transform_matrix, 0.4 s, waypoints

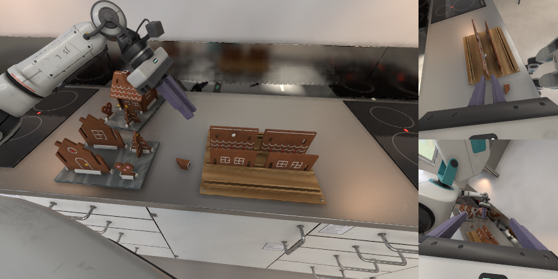R 234 -238 414, 36 93 -7, 88 -32 35, 128. L 487 260 166, 18 -56 -81, -97 -23 -6, 17. Base. Head 25 44. Camera 144 35 454, 64 31 -70, 43 -90 0
right matrix: -0.305 0.880 0.364 0.234 0.190 -0.319 0.929 -0.238 0.933 0.352 -0.070 0.414; gripper: 0.128
left matrix: 0.156 -0.971 0.179 0.487 -0.798 -0.230 -0.557 0.260 0.582 -0.056 -0.811 0.166; gripper: 0.017
base: 0.000 0.000 0.000
head: 0.443 0.777

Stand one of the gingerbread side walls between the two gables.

right matrix: -0.304 0.880 0.364 0.234 0.190 -0.319 0.929 -0.238 0.933 0.352 -0.070 0.414
left matrix: 0.310 -0.938 0.151 0.476 -0.844 -0.345 -0.411 0.118 0.438 0.000 -0.899 0.103
head: 0.442 0.775
